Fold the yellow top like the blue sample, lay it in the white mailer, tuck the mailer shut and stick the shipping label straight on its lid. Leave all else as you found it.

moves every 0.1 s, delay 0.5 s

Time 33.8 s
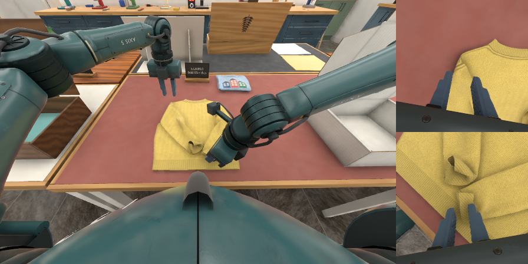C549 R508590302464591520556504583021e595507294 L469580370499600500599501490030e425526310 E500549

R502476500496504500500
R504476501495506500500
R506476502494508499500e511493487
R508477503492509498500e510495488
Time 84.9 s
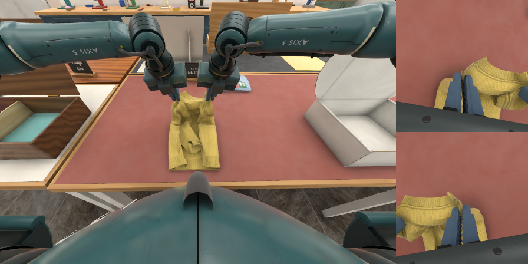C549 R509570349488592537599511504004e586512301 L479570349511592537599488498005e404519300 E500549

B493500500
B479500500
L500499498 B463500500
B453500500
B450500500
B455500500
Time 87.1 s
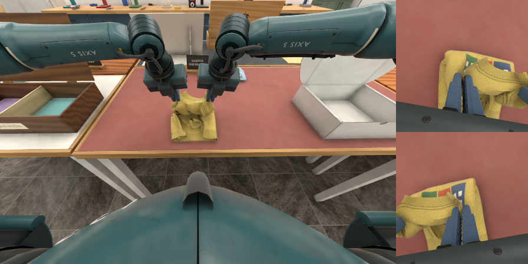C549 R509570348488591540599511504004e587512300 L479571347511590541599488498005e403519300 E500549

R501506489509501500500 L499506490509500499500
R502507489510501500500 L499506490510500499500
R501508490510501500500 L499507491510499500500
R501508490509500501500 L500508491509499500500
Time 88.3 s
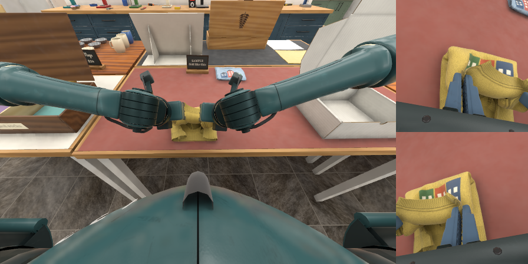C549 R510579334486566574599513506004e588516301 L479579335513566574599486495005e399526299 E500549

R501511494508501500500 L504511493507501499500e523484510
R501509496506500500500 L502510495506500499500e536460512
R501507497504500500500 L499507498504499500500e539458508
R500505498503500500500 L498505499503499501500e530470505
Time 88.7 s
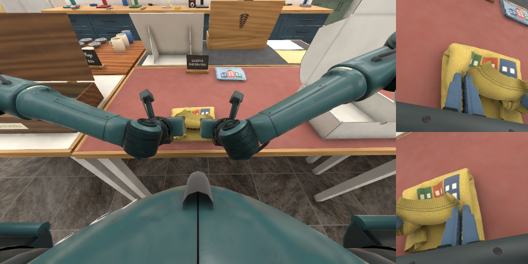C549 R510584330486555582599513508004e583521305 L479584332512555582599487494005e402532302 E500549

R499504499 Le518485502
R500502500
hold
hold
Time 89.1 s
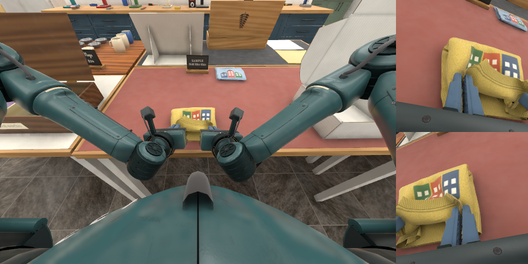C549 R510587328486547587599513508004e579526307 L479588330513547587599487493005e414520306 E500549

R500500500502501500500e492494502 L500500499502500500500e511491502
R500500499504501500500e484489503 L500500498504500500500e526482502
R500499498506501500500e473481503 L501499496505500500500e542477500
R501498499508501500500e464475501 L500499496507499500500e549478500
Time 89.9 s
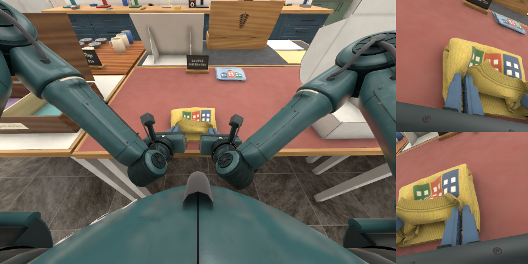C549 R510588327487541590599513509004e571522309 L479588329512541590599488492005e429510307 E500549

R500499499
R500499499501500500500
hold
hold
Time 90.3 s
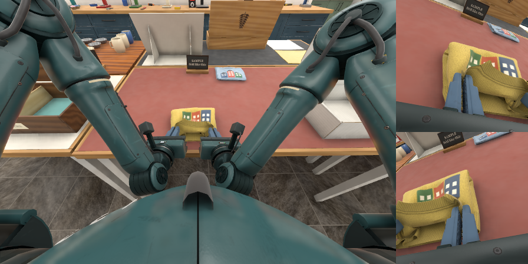C549 R510587327488530594599512509004e557516309 L478587328511530595599488492005e444508307 E500549

hold
hold
hold
R500501500498500500500 L500500500498500500500
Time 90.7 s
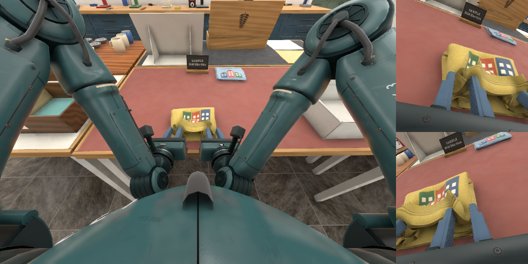C549 R510587326488528595599512509024e556516309 L478587327511529595599488492024e445509307 E500549

R500501499495500500500 L499500499496500500500
R500500498492500499500 L499500498493500501500
R500499497490500499500 L500500497490501501500
R500500496487499499500 L500499497488501501500
R500500495485499499500 L499500496486500501500
R500500494485500499500 L499500495484500501500
R500499494484500499500 L499499494484500502500e472483486
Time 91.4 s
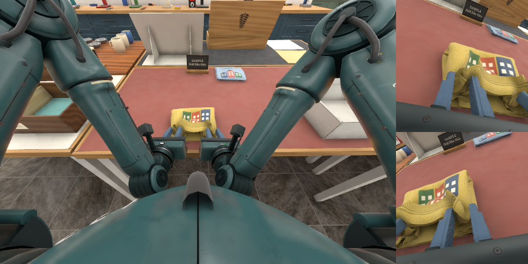C549 R510587326488534593599512508024e558514308 L478587327511534593599488493024e442506306 E500549

R500499494484499499500 L499499494484501502500e468490488
R500499494484499499500 L500499494484501501500e468496489
R500499493484499499500 L499499493484500501500e472498490
R500499492484500499500 L499499492484500502500e480494489
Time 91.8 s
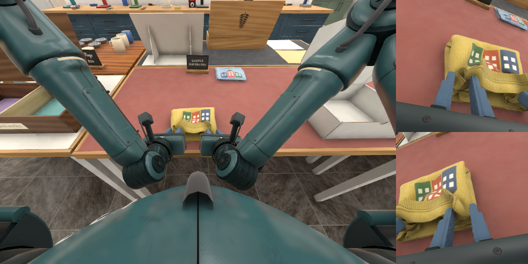C549 R510587324488553584599511506024e566508305 L478587325511553584599488495024e433497301 E500549

R500498491484500498500 L500499492485501502500e488489487
R500498491484500498500e508489490 L500499491485501502500
R500497492485499499500 L499497492484500501500
R500496494485499499500 L499495493484500501500e487497492
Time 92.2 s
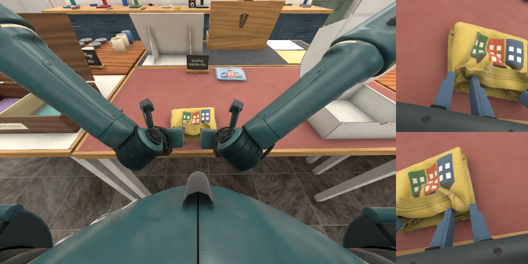C549 R510586321489571569599511505024e575502300 L478587322510571569599489497024e421495296 E500549

R501492496484500499500 L499491496485500501500e482504495
R501486499485500500508 L499487499485500501508
R501480501486499500500 L499481501486501500500
R502477503488499500508 L499477502487501500510
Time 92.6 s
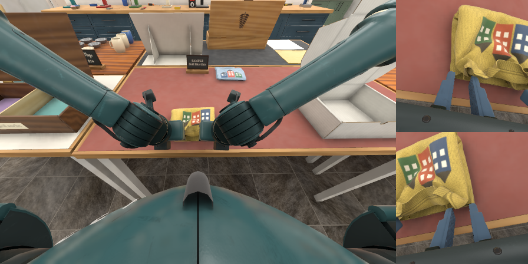C549 R511585318491585551600509503024e579498296 L478585318509585551600491498024e416490291 E500549

R503480507487499500500 L499481505487501500500
R503486511486499500500 L500487509486501500500
R503492514488499500500e501507504 L500493513488500500500
R502496515492500500500 L499497514491500500500
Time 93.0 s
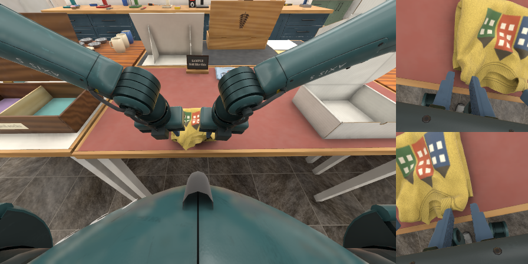C549 R511580317492595531600508502032e585497293 L478580318508594532600491499032e409491288 E500549

R502499512495500500500 L500499512495500500500
R501500509496500500500 L500500509497500500500
R500500505 L500500505
R500500502
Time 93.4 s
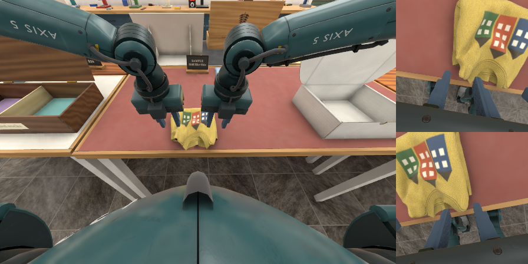C549 R513573322492599513600508501036e588499293 L477573321509599513600491500035e407494289 E500549

hold
hold
hold
hold
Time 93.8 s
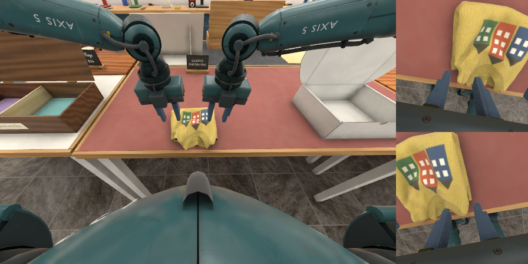C549 R513573326491599506600509500036e587501295 L477573325509599508600491501035e408496291 E500549

L500499501
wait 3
R500501498 L500502499499500500500
R500503497 L500503498
R500504495499499500500 L500505496499501500500
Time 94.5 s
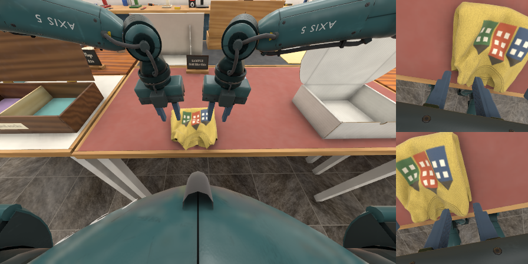C549 R513573326492599507600508500036e587501295 L477573326509599508600491501035e408496291 E500549

R500506494 L501506495499501500500
R500507492498500500500 L501508494498500500500
R500509491498500500500 L501510494497500500500e503501502
R500511492498500501500 L501511494
R500512494498500501500 L502511495498501500500
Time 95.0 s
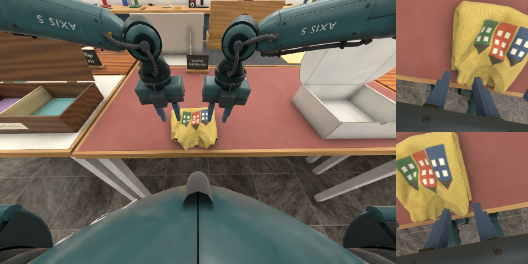C549 R513574325492599507600508501036e587502295 L477574325509599507600491501035e408497292 E500549

R500512496498500500500 L501512497
R499512498 L501512499498500500500
R499513499499500499500e495502504 L501512500
R499514500498500499500e494502504 L501512500499500501500
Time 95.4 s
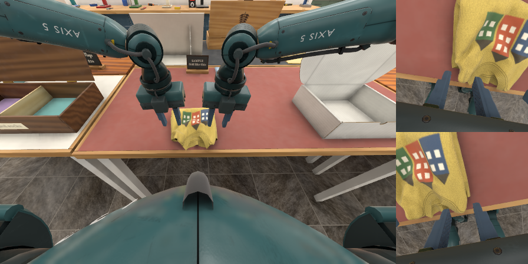C549 R513577321491600504600509501036e588503296 L478577322509600504600491500035e409497293 E500549

R499513501499500499500e494504505 L500512500499500501500
R500512502499500499500 L500512501499500501500
R500510505 L500511504
R500509509 L500510506
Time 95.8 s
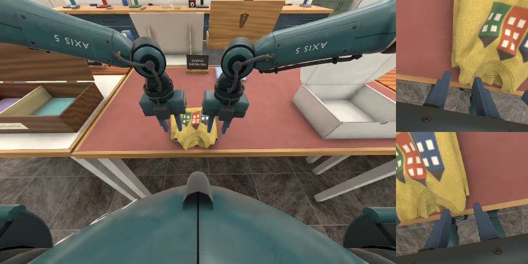C549 R513582320491600502600509501036e587505297 L478582321509600501600491500035e410500295 E500549

R500507511 L500508508
R500507511 L500508508
R500507509 L500508507
R500507506500500500503 L500507505500500500503
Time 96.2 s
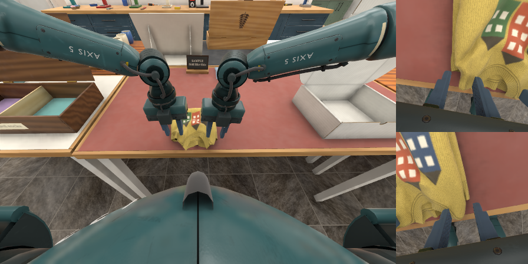C549 R513588320493600500600507501036e585508300 L478588322507600500600493500035e411502297 E500549

R500506503 L500505503
R500505502 L500504501
hold
L500501500
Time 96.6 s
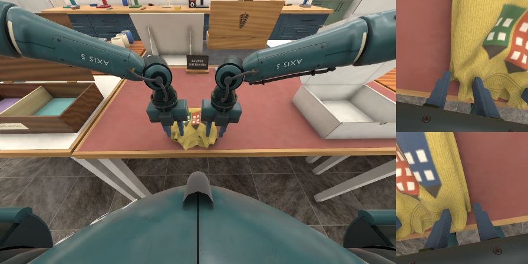C549 R513591325493600500600507501036e584510301 L478592325507600499600493500035e412505299 E500549

hold
hold
hold
hold
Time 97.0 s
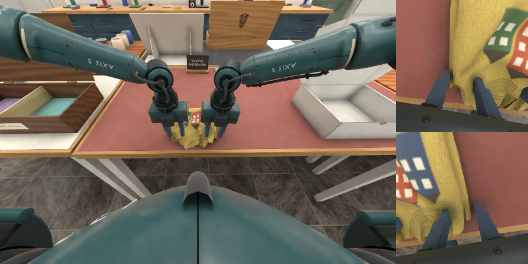C549 R513594326493600499600507501039e583512302 L478594326507600499600493500038e413506300 E500549

R500501501
R500502501 L500502500
hold
R500502500 L500502500
R500503500
L500502501
L500502501
L500502500
R499503500500500500494 L501502500500500500493
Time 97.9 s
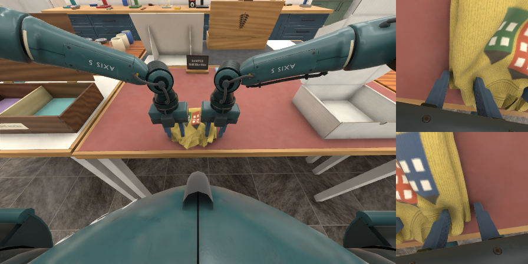C549 R513594326493600500600507501039e583512302 L478594326507600499600493500038e413506300 E500549

R498503500 L502502500
R498502500500500499492 L502502501500500500490
R498502500 L502503501
R498503500500500499491 L501503500500500501494
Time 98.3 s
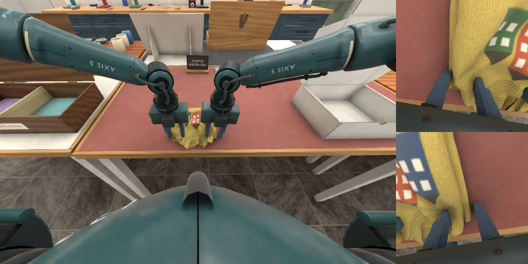C549 R513594326493600500600507501039e583512302 L479595326507600499600493500038e413506300 E500549

R498503500 L502502500
R498503501500500499494 L501503500500500501492
R498503500 L501503500
R498504500499500500493 L501503500499500500493
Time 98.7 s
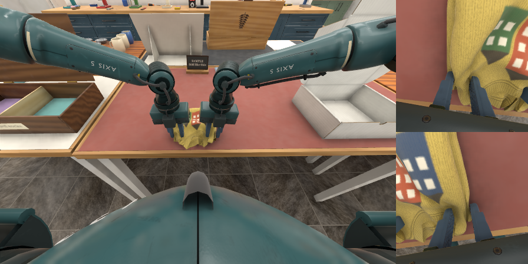C549 R512594326493600500600507501027e582512302 L480595326508600500600492500025e414507301 E500549

R498503500499500500493 L502503500499500500493
hold
R499504500 L501503500
hold
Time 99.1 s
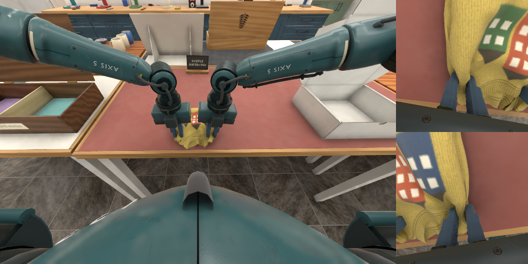C549 R510594326493600501600507501014e581512303 L480595326507600500600493500013e415506301 E500549

R500503500 L501503500500500500490
L500503500
hold
hold
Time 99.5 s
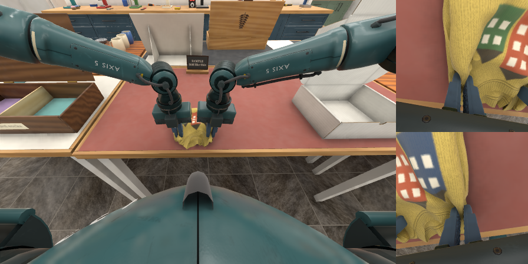C549 R510594326493600500600507501008e581512303 L481595326507600500600493500006e415507301 E500549

hold
hold
hold
R500500501
hold
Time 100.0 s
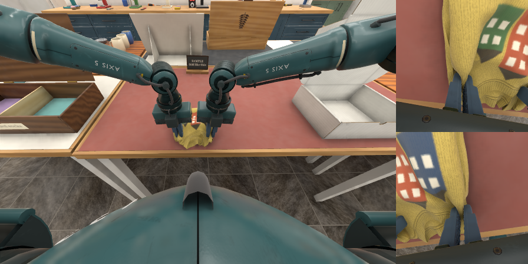C549 R510594326493600500600507501008e581512303 L481594326508600500600492500005e415506301 E500549

hold
R500502500
R500500500
hold
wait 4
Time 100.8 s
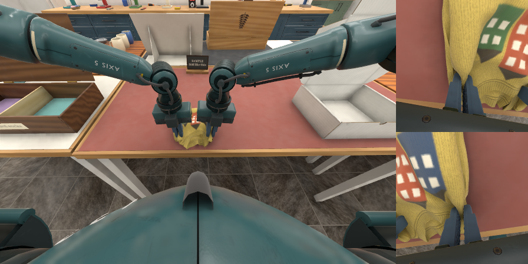C549 R510593327493600500600507501008e581512303 L481594326508600500600492500005e415506301 E500549

hold
hold
hold
hold
hold
R500500501
hold
hold
R500501500
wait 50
R500502501 L500501501
R499503502 L500500502
R499500503501501500500 L500497503
R500497504 L500495504501500500500
R500494505501500501500 L500492505
R500491506501500501500 L500490506501500500500
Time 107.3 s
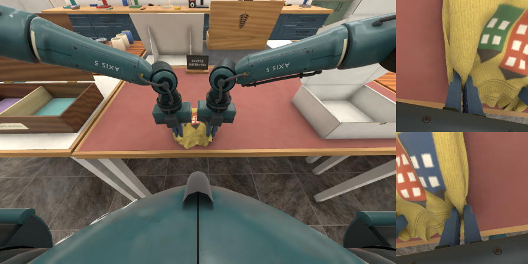C549 R510593326493600500600507501008e581512303 L481594326508600500600492500005e415506301 E500549

R500490506 L500489506501500500500
R500491506501500500500 L499489506502499499500
R500492505 L499490505
R500493503501500501500 L500492503
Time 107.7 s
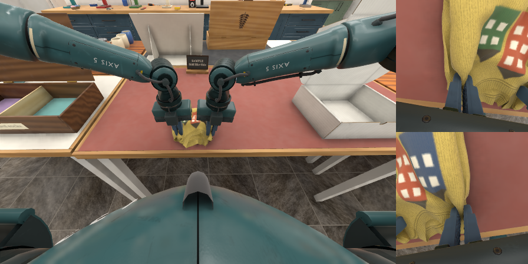C549 R510592328492600501600508501008e581511303 L481592328507600501600493500004e415506301 E500549

R501495503 L500494503
R501497502501501500500 L500496502
R500498501
L500500500501500500500
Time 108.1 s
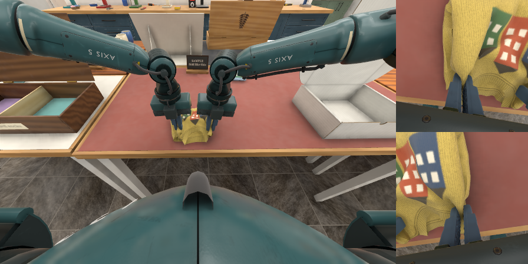C549 R510588330492600502600508501008e581510302 L481588330508600503600492501004e414504299 E500549

hold
hold
R500501500 L500501500
R500503499 L500502500499500500500
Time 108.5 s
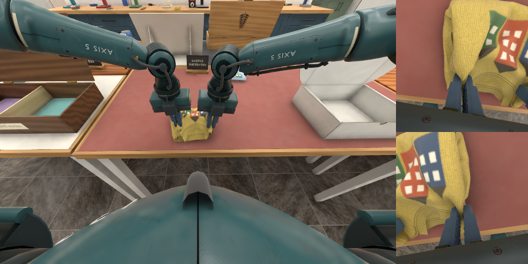C549 R510587331492600504600508500008e582509302 L481586331508600503600492501004e414504299 E500549

R500504497499499500500 L500503499
R501505496 L500504499
R501506496 L499505498499500499500
R501507495499500500500 L499506497
R500508495 L499506498499501499500
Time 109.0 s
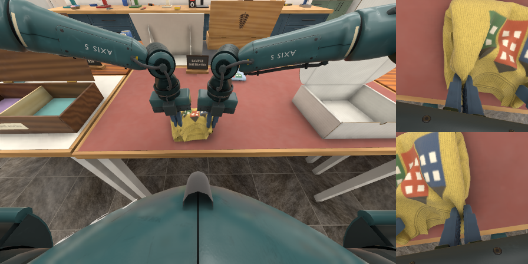C549 R510587331492600504600508500008e582510302 L481586331508600503600492501004e414504299 E500549

R501508495499500501500 L499506498
R501506496 L499505498499500499500
R501505496499500500500 L500504498
R500504497 L500503499499500500500
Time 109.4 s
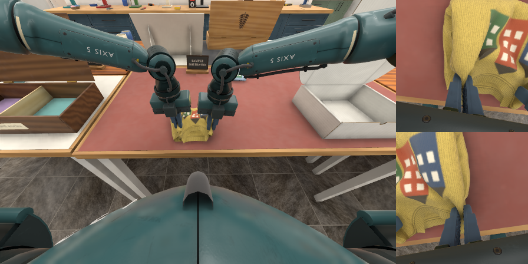C549 R510589329492600502600508501008e582511302 L481588330509600502600491501004e413505300 E500549

R500503498 L500503499499500500512
R500502499499500500500
R500501499
hold
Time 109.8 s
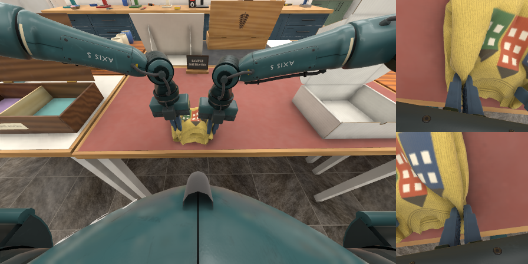C549 R510592327491600501600509501008e583512302 L480590329510599501599490500004e412507300 E500549

hold
hold
hold
hold
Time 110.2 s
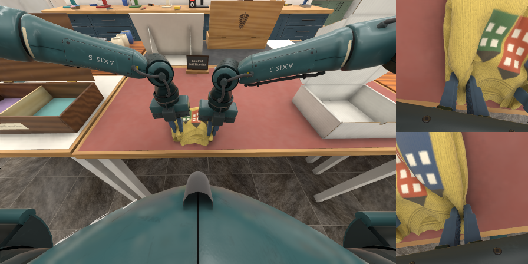C549 R510593327491600500600509501008e583513302 L480591329510599500599490501016e412507300 E500549

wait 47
L500500499
hold
hold
hold
L500498500
L500495500
L500493500e499494497
L499491500500500499510e497494496
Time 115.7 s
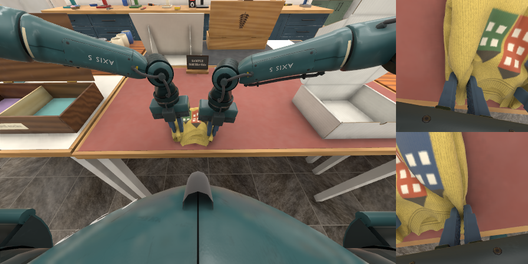C549 R510593327491600500600509501008e583512302 L480591329510599500599490501016e412507300 E500549

L498489500500500497500
L497488500501500496523
L495493499501500496500
L494499497500500496509
L495502497500500497500
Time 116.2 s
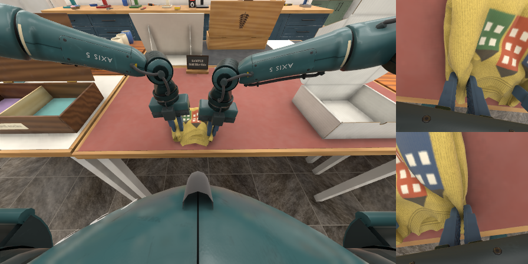C549 R510593327491600500600509501008e583512302 L480589329511599500599489501016e412505299 E500549

L497503498500500498500
hold
L499501499
hold
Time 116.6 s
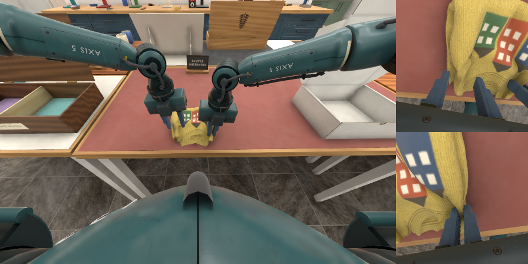C549 R510593327491600500600509501008e583513302 L479585328516599501599484500044e406506296 E500549

hold
hold
L500501500
L500503500
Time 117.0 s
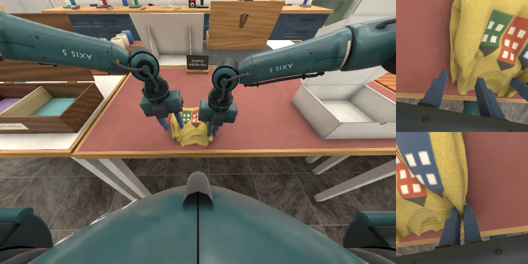C549 R510593327491600500600509501008e583513302 L478586327519598500598481500044e404507296 E500549

L501506500
L501508500
L501509500
L502510500
L502510500
L501509500
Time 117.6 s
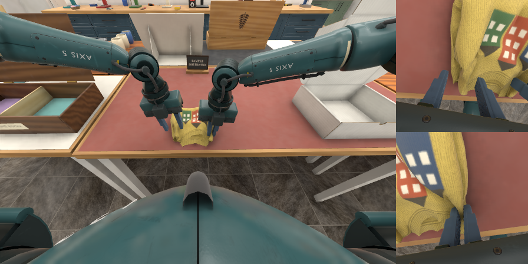C549 R510593327491600500600509501008e583513302 L477587327519598500598481500044e404507296 E500549

L501506500
L501504500
hold
L500501500
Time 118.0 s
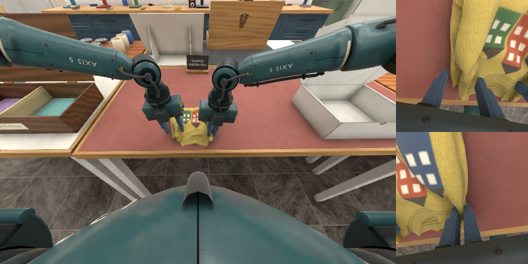C549 R510593327491600500600509501008e583513302 L478591327519598500598481501044e405509298 E500549

hold
hold
L500501500
L500502500
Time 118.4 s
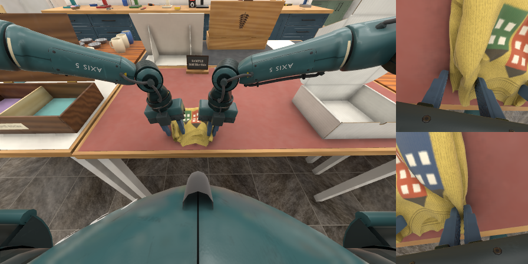C549 R510593327491600500600509501008e583513302 L478593327519598500598481500044e406510298 E500549

L500503500
L501503500
L501503500
L501503500
L500503500
L500503500
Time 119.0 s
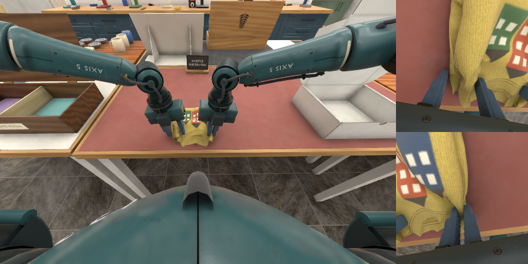C549 R510593327491600500600509501008e583513302 L478594327519598500598481500044e406510298 E500549

L500504500499500499500
hold
hold
hold
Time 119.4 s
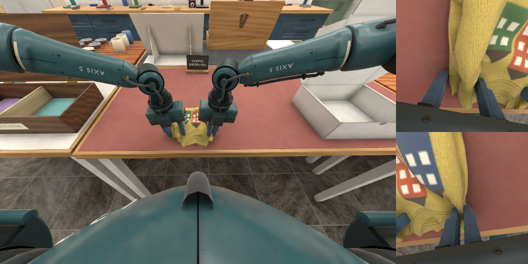C549 R510593327491600500600509501008e583513303 L479595327519598500598481500044e406511299 E500549

hold
L501503500500500500493
L502503500
L503503500500500499490
